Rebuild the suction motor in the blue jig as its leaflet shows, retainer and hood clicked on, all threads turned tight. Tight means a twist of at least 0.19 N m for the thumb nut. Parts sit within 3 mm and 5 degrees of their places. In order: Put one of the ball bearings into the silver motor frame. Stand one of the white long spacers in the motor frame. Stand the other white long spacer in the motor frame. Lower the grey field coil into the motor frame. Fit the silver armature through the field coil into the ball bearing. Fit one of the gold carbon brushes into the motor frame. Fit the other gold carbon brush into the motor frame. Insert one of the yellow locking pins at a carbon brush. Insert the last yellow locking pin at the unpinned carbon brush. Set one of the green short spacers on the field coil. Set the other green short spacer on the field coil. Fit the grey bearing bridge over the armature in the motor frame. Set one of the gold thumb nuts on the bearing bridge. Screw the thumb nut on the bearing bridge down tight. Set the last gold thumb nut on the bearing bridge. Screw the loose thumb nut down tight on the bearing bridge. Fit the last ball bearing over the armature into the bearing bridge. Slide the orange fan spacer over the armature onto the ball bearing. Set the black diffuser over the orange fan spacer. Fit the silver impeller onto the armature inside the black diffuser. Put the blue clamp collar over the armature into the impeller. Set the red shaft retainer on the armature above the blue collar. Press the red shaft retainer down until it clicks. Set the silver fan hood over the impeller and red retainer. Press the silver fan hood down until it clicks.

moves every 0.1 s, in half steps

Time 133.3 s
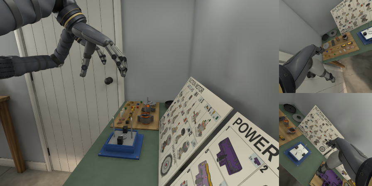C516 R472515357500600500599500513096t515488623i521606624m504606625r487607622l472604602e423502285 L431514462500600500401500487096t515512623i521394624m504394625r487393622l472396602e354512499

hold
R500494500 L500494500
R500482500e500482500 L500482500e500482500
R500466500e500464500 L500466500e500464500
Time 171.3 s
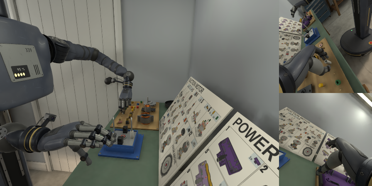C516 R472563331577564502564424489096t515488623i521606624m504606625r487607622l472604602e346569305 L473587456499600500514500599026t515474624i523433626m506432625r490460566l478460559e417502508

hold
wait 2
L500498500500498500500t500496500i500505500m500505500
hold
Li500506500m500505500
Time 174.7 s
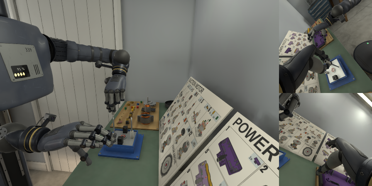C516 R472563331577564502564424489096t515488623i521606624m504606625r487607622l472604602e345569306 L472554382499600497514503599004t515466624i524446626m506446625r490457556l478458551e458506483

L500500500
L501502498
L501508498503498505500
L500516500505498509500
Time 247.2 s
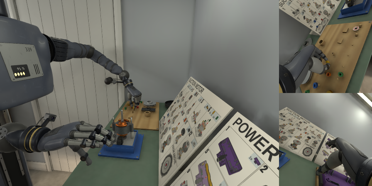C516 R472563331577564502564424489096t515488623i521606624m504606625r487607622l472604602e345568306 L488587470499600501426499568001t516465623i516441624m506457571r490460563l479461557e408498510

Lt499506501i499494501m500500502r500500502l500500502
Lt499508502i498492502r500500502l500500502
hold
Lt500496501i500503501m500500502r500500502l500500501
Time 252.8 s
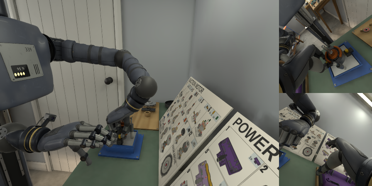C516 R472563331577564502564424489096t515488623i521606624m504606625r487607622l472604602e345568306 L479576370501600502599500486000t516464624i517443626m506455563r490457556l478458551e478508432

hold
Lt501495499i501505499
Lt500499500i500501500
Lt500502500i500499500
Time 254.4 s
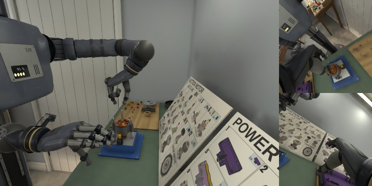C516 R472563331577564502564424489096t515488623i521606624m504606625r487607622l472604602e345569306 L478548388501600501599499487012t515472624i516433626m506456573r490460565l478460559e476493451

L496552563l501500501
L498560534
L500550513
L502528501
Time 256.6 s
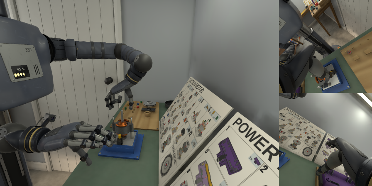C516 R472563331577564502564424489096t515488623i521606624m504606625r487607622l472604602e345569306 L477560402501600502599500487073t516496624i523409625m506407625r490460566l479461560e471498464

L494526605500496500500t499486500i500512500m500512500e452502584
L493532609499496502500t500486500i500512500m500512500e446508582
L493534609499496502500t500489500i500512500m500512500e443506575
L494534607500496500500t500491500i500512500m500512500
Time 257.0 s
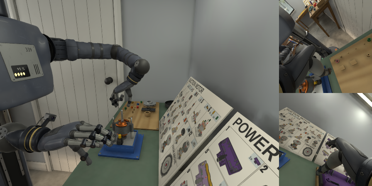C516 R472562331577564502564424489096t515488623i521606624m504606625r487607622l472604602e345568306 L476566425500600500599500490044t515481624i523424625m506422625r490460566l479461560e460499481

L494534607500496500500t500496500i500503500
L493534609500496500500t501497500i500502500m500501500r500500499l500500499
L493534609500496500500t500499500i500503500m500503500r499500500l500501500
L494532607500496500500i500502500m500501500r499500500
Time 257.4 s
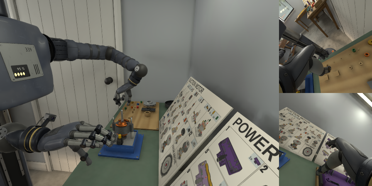C516 R472563331577564502564424489096t515488623i521606624m504606625r487607622l472604602e345568306 L475573448500600500600500493032t515477624i523430625m506429625r490460566l479461559e447501493

L494532607t500496499i500502499m500503499r500500499l500500499
L495532606500498500500t500497500i500501500m500502500r501500500l501500500e454498530
L495528590500498500500t500497500i500502500l500500499e465494521
L496520566t500494499i500504500m500503500r500499498l500500498
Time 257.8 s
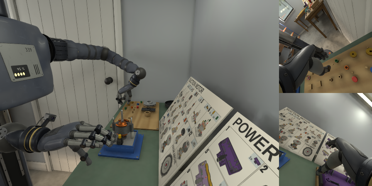C516 R472563331577564502564424489096t515488623i521606624m504606625r487607622l472604602e345569306 L474580470500600499600500495026t515474624i523432625m506432625r490460566l479461559e437501500

L497512539503498500500t500501500i501500500m500499500r500500501l500500501
Lt500501500i500499500m500500501r500500501l500500501
Lt500503501
Lm500501500
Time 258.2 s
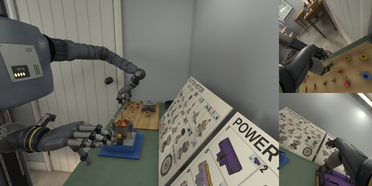C516 R472563331577564502564424489096t515488623i521606624m504606625r487607622l472604602e346569306 L473582475500600500600500496026t515473624i523433625m506432626r490460566l478461559e435501501

hold
hold
L501512498
L504526498500502500500
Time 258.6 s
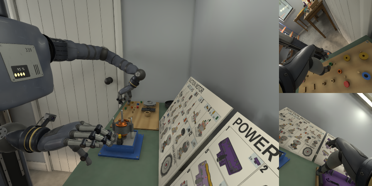C516 R472563331577564502564424489096t515488623i521606624m504606625r487607622l472604602e346569306 L473583474500600500600500495026t515474625i523432625m506433625r490460566l478461559e436501501

L502530497
L501526498
L501524498
L500522500
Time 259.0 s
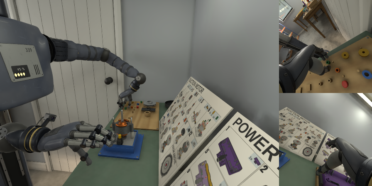C516 R472563331577564502564424489096t515488623i521606624m504606625r487607622l472604602e346569306 L474589474500600500600500495026t515474625i523432625m506433625r490460566l478461559e438503499

L500514500
hold
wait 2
Lt500494500i500504500m500505500
hold
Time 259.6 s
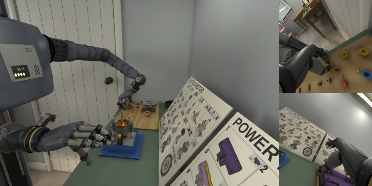C516 R472563331577564502564424489096t515488623i521606624m504606625r487607622l472604602e346569306 L474590474500600500600500495024t515473625i523433625m506434625r490460566l478461559e439504499

L500498500499498502500t500494500i500504500m500505500
Lt500495500i500505500m500505500
L500500500500498500500t500495500m500505500
Lt500495500i500505500m500505500
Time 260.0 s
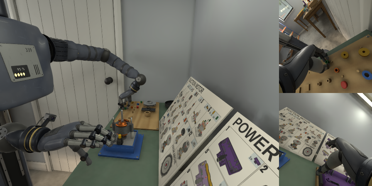C516 R472563331577564502564424489096t515488623i521606624m504606625r487607622l472604602e346569306 L474590474499600499600500496010t515466625i523439625m506441625r490460566l478461559e439504499

Lt500495500i500505500m500505500
L500496500t500500499i500505500m500505500
L500478497t500496498i500501499m500501499
L499458489t501490497i499502499m500502498r500500498l501500499
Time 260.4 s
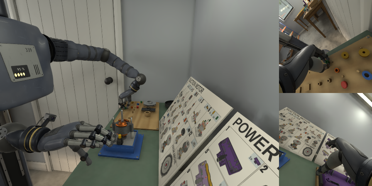C516 R472563331577564502564424489096t515488623i521606624m504606625r487607622l472604602e346569306 L474588474500600500600500496007t515465625i524443626m506444626r490460566l478461559e438503499

L500444462500494500500t501484495i499503498m500504497r500500497l501500497
L499440433500488500500i499505498
L499448410500482503500t501488496i499507497m499507497r500500497l501500497
L498460399500478503500r500500497l501500497e533490480
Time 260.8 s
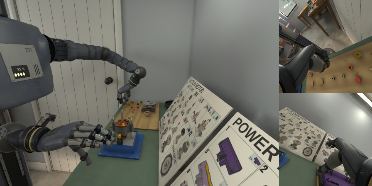C516 R472562331577564502564424489096t515488623i521606624m504606625r487607622l472604602e346569306 L474577462500600500600500504004t516462624i524441625m506443625r490460563l479461556e439501499

L498470396499476502500i499507498
L499472395499476502500m500505497r500500497l500500498
L496476395499474502500
L497476394499474502500i498510497m501500501r499500497l500499498
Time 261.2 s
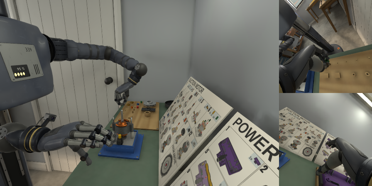C516 R472563331577564502564424489096t515488623i521606624m504606625r487607622l472604602e345568306 L473570439498600500598502522001t515460624i525440626m505448623r491460560l479461554e447501494

L497476394499472502500e536498470
Re501502498 L499474395499472502500e540492465
L498474396499474502500i497510496m500501499r500499499l500499499e540496463
Re502506497 L496476395499474502500e539498460
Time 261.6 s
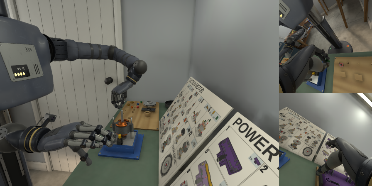C516 R472563331577564502564424489096t515488623i521606624m504606625r487607622l472604602e345568306 L473565417497600500591503540001t515460624i525440626m506447624r490460558l479460552e456500486

L497474394497476500500e540496455
L499476395497478500500i498508497r500499499l500499499e541496451
L499476398497480500500e540492450
L499478405500482500500i497510497m500500501r500499499
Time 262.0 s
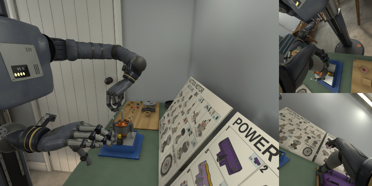C516 R472563331577564502564424489096t515488623i521606624m504606625r487607622l472604602e345569306 L472560394497600498584504555001t515460624i525440626m506447624r490459557l478459551e465499475

L498482425498488499500
L498488448497492500500
L500494474r499498499
hold
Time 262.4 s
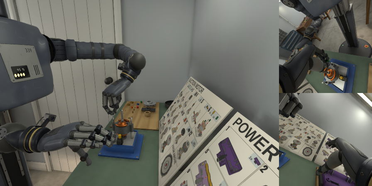C516 R472563331577564502564424489096t515488623i521606624m504606625r487607622l472604602e346569305 L472557382497600498580504560001t515460624i524440626m506448624r490458556l478458551e469498468

L500500500
hold
hold
L504506501502500507500
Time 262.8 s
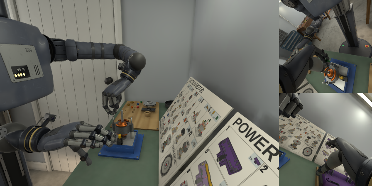C516 R472563331577564502564424489096t515488623i521606624m504606625r487607622l472604602e346569305 L472557382496600497580505560001t515460624i524440626m506448624r490457556l478458551e469499468

L507512501503500512500
L507514501501500511500
L504512501
L500510500
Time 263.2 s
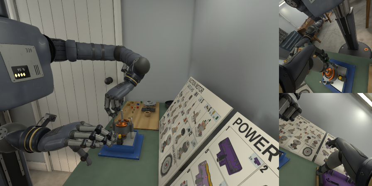C516 R472563331577564502564424489096t515488623i521606624m504606625r487607622l472604602e346569305 L473560382490599498579509560001t515460624i524440626m506448624r490457556l478458551e470501466

L500508500
L500504500502500501500
hold
L500500500500500500500
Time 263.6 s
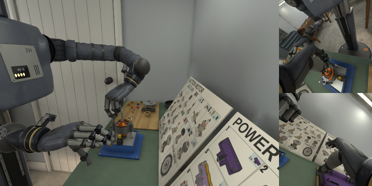C516 R472563331577564502564424489096t515488623i521606624m504606625r487607622l472604602e346569305 L473561382489599499579509560001t515460624i524440626m506448624r490457556l478458551e470502466

Lt501491497i498511496m501499500
L500502500
L500518500e500502500
L500532500e501508496
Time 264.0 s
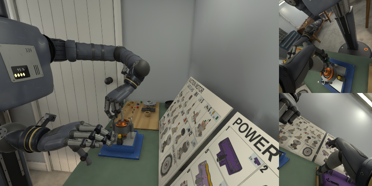C516 R472563331577564502564424489096t515488623i521606624m504606625r487607622l472604602e346569305 L473563382490599499579509560001t516460624i524440626m506447624r490457556l478458551e470502466

L500530500
L500522500
L499512502
L500504500
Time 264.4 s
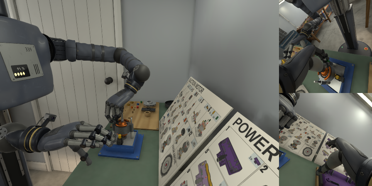C516 R472563331577564502564424489096t515488623i521606624m504606625r487607622l472604602e345568306 L473567382490599499579509560001t516460624i524440626m506447624r490457556l478458551e470504465

hold
Lm500498501
Lt500493498i498508497m500499501
Lt500498499i499503499
Lt500501500i500499500m500499500
L500500500500498500500t500502500i500498500m500498500
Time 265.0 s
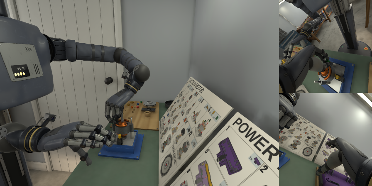C516 R472563331577564502564424489096t515488623i521606624m504606625r487607622l472604602e345568306 L473567382490599499579509560003t516461624i524439626m506447624r490457556l478458551e470504465

L500498500t500503500i500497500m500496500
L499478502500500500500t500505500i500496500m500495500
L499456504500500500500t500511500i499492499m501486500r500502504l500501504
L504444524500490500500i499496500m501486501l500501503
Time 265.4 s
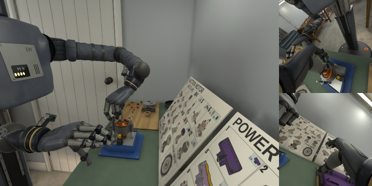C516 R472563331577564502564424489096t515488623i521606624m504606625r487607622l472604602e345568306 L473562383490599499579509561014t516466624i524434626m506440624r490457556l478459551e470502466

L510450549500476500500m501488501r500502507l501502506e466470562
Re501502498 L518472578501460498500t500503501i500501500m500498501r500500504l500500503e445476586
L522496599501450498500r500500504l500500503e423488600
Re499494504 L523512607501444498500l500500502e409498599
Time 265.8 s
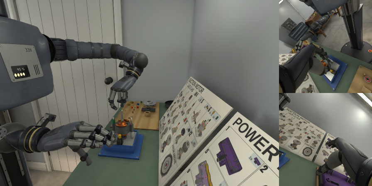C516 R472563331577564502564424489096t515488623i521606624m504606625r487607622l472604602e346569305 L476556397491600497560508579027t515474624i524432626m507431625r490459563l478460557e459498483

L521522606501438498500m500502500r500500502e400506592
L522524601501434498500m500501500r500500502e396502581
L522524599501432498500l501500501e400498566
L521522596504432498500r500501501
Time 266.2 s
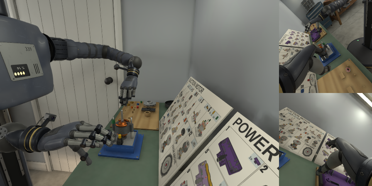C516 R472563331577564502564424489096t515488623i521606624m504606625r487607622l472604602e345568306 L481561419495600494517507598026t515474625i524432625m507433625r490459565l478460558e437498500

L519522592504430498500
L519520589503430500500l500501501
L519520589503432500500
L520522587504432498500
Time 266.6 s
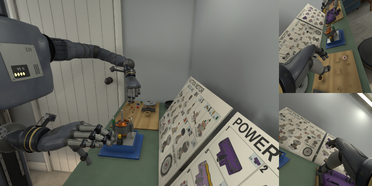C516 R472562331577564502564424489096t515488623i521606624m504606625r487607622l472604602e345568306 L486565439498600494466505594026t515474625i524432625m507433625r490460566l478461559e418498508

L519522586504430498500
L519520586503430500500
L519520589503432500500
L521522590504432501500
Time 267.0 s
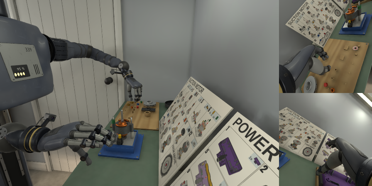C516 R472563331577564502564424489096t515488623i521606624m504606625r487607622l472604602e345568306 L490570458501600496424503565026t515474625i524432625m507433625r490460566l478461560e405497510

L521522593503430502500
L523522597502430501500
L523522600502432501500
L523524603503434502500e501506498
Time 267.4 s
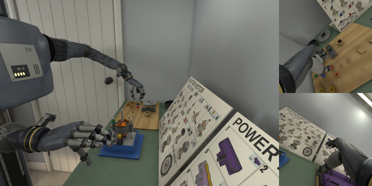C516 R472563331577564502564424489096t515488623i521606624m504606625r487607622l472604602e345568306 L494575478501600498402501521026t515474625i524432625m507433625r490460566l478461560e401496510

L525526604503438502500e510508497
L526524599503446502500e518506496
L522522594502454501500e522502497
L517518575502466501500e521502496
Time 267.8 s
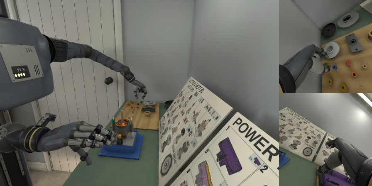C516 R472562331577564502564424489096t515488623i521606624m504606625r487607622l472604602e346569305 L500580500500600499402500481026t515474625i524432625m507433625r490460566l478461560e404497510

L512512553502478501500e515502497
L507506526e510502497
Le503500500
hold
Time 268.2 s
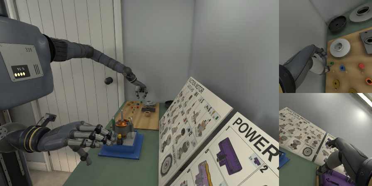C516 R472563331577564502564424489096t515488623i521606624m504606625r487607622l472604602e345569306 L501582507499600500404499471026t515474625i524432625m507433625r490460566l478461560e407497510

hold
hold
L500512497501498498500
L498524496
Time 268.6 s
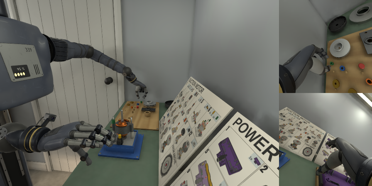C516 R472563331577564502564424489096t515488623i521606624m504606625r487607622l472604602e345569306 L501583507500600500404500471026t515474625i524432625m507433625r490460566l478461560e407497510

L499530494
L500528497
L501524498
L499520502
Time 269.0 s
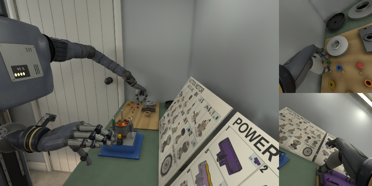C516 R472563331577564502564424489096t515488623i521606624m504606625r487607622l472604602e345569306 L501589506500600500404500470026t515474625i524432625m507433625r490460566l478461560e410498510

L499512502
hold
hold
hold
L501500498t500494500i500505500m500505500
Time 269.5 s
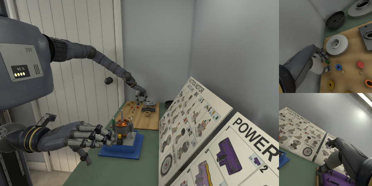C516 R472563331577564502564424489096t515488623i521606624m504606625r487607622l472604602e345569306 L501590506500600500404500470026t515474625i524432625m507433625r490460566l478461560e411499509

hold
Lt500494500i500506500m500505500
L500500500500502500500t500494500i500506500m500505500
Lt500495500i500506500m500505500
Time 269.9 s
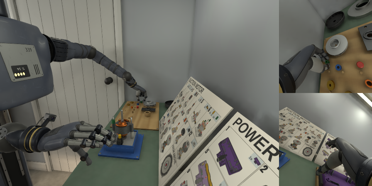C516 R472563331577564502564424489096t515488623i521606624m504606625r487607622l472604602e345569306 L501590506500600500404500471011t515466625i524440626m507440625r490460566l478461560e411499509

L500500500500502500500t500495500i500506500m500505500
Lt500494500i500506500m500505500
Lt500498499i500502499m500501499
L497500500500502500500t500493497i499503498m500502498l501500499
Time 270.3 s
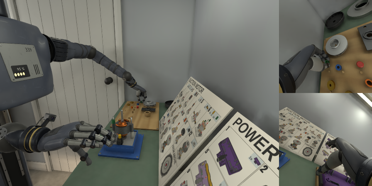C516 R472563331577564502564424489096t515488623i521606624m504606625r487607622l472604602e345569306 L501590506500600500404500472006t515464625i524444626m507442626r490460566l478461560e411499509

L498496499t501488495i498504497m499504497r500500497l501500497
L500478497t501485495i498506498m499506498
L500458490500502500500t501487496m499506498r500500497
L497444462500512500500i499507498r500500497l501499497
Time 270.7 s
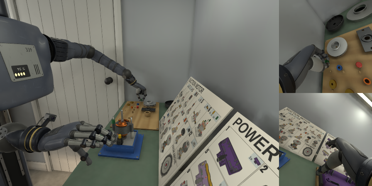C516 R472563331577564502564424489096t515488623i521606624m504606625r487607622l472604602e345569306 L501584504500600500403500474004t516462624i524443626m506442625r490460563l479461557e408498510

L493442431500524500500
L492452410500534500500m500506497r500500497
L492466400500540500500r500499497l500500498
L492476394500544500500
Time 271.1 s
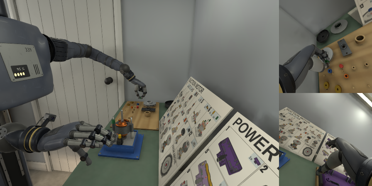C516 R472563331577564502564424489096t515488623i521606624m504606625r487607622l472604602e345569306 L499575485501600501400501500004t516462624i524443626m506443625r490460559l479460553e405496510

L492482394500548500500r500499497l500500498
L492482394498552499500
L490482393498554499500
L490482393498554499500r500499499l500499499
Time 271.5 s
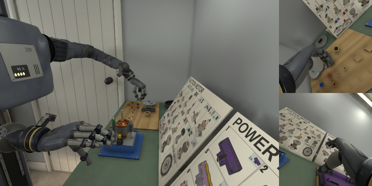C516 R472563331577564502564424489096t515488623i521606624m504606625r487607622l472604602e345569306 L497571462502600500407501537004t516462624i524443626m506443625r490459557l479460552e408497510

L490482393499556502500
L492480394499558502500e550504491
Re501500498 L492480394498558499500i498507497r500499499l500499499e560500486
L492482394498558499500
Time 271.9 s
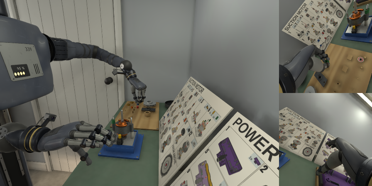C516 R472563331577564502564424489096t515488623i521606624m504606625r487607622l472604602e345568306 L495567440502600499430502572004t516462624i524444625m506443625r490458556l478459551e419498508

L492480394498558499500
L490482393499556502500
L492482394499554502500
L492482394498552499500
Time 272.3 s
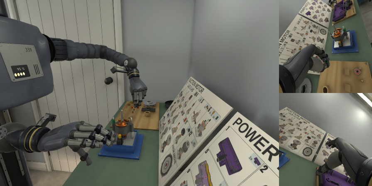C516 R472563331577564502564424489096t515488623i521606624m504606625r487607622l472604602e345569305 L494563417501600498465502594004t516462624i524443625m506443625r490458556l478458550e435498501

L492482394498550499500e584500449
L492482394497546500500e584494442
L492480394499542502500
L491480399500538500500
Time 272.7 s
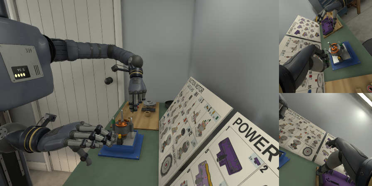C516 R472563331577564502564424489096t515488623i521606624m504606625r487607622l472604602e346569305 L492559394500600498498502600004t516462624i524443625m506443625r490458556l478458550e453498489

L492482404498532499500t500488496r499499500
L494486424498522499500
L495490448499514502500
L497496475
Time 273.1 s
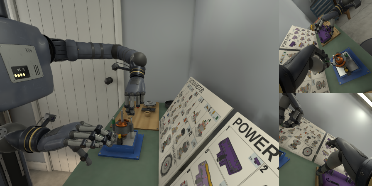C516 R472563331577564502564424489096t515488623i521606624m504606625r487607622l472604602e346569305 L490557380499600497513503599004t515462624i524443625m506443625r490457556l478458550e464498476

L498500493
L500500500498500499500
hold
hold
